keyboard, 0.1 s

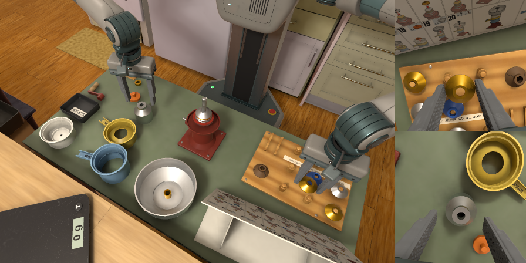R -183 624 577, 0 100 0, -99 0 17, 76. L 313 623 274, 0 100 0, -87 0 50, 50. Base. Camera 716, 1 82 58, 100 -2 0

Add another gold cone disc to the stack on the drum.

L> a16 r15 w12 x6
